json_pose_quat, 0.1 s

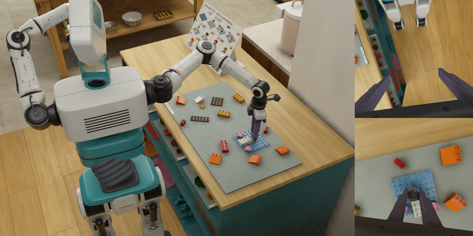R -5 -667 860, 0 0 -100, -97 25 0, 30. L 440 -6 1171, 0 0 -100, 0 100 0, 128. Base. Camera -1179 69 2165, 71 -22 -67, -32 -95 -3
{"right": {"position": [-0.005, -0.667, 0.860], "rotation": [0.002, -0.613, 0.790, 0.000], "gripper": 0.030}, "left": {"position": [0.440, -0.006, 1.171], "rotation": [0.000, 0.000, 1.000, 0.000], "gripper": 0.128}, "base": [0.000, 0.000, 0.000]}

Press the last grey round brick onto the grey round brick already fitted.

{"right": {"position": [-0.006, -0.668, 0.854], "gripper": 0.000}}
